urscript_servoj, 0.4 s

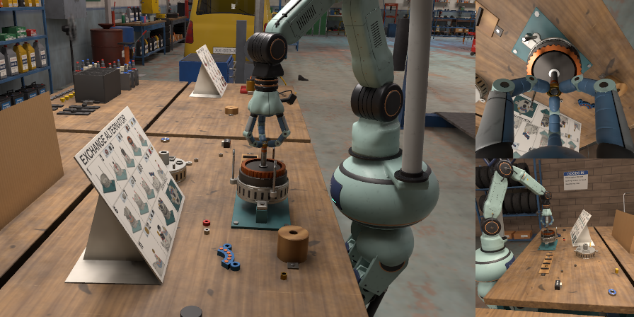R joints -40 13 110 -3 55 -58, 332 274 180, -2 0 -100, -17 99 0, 18, tips 0 -17 131, 14 8 131, -15 8 131. Torso joints 309. Base. Camera 358 1418 536, 4 -95 -32, -100 -5 3
servoj([-0.6897, 0.2192, 1.9130, -0.0591, 0.9556, -1.0209])
rq_move(223)
set_thumb([0.000, -0.017, 0.131])
set_index([0.014, 0.008, 0.131])
set_middle([-0.015, 0.008, 0.131])
set_torso([0.309])
set_base([0.000, 0.000, 0.0000])

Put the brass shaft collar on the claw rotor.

servoj([-0.6871, 0.2364, 1.9289, -0.0604, 0.9212, -1.0211])
rq_move(250)
set_thumb([0.000, -0.010, 0.127])
set_index([0.004, 0.002, 0.124])
set_middle([-0.004, 0.002, 0.124])
